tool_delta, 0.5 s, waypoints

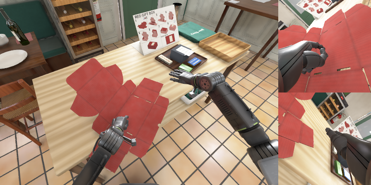R 223 517 476, 1 96 27, -57 -21 79, 24, tips 47 87 63, 22 120 81, 4 127 88, -15 122 81, -34 105 70. L -75 617 282, 4 98 17, -5 18 -98, 0, tips 28 -65 80, 24 -92 102, 4 -34 54, -9 -32 50, -18 -32 46. Base. Head 0 50. Camera 1418, 0 77 64, 100 0 0

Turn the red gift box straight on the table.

R508489498507504486501t500500500i500500500m500502497r500500501l500499500 L500500499500500501500t500501500i500500500m500500501r500500500l500500500 B500500500
